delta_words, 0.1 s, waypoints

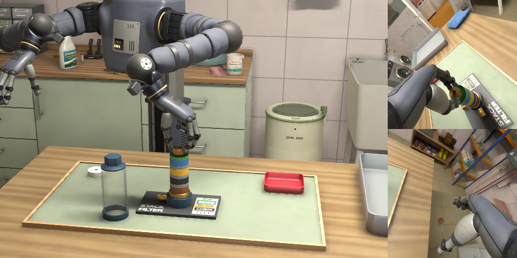R -510 452 1604, 0 100 0, -58 0 -81, 96, tips 15 -12 123, 21 106 124, 4 106 125, -13 107 122, -28 104 102. L -37 513 1348, -1 100 0, -97 0 24, 23, tips 13 -27 124, 23 -64 125, 6 -65 125, -10 -43 56, -22 -41 51. Base. Camera 693, 0 33 95, 100 0 0

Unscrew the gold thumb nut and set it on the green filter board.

R right 1 down 1 L right 2 tipaway 1 ccw 16 close 14t503485496i500506498m500506497r500501500l501502502 B501500500
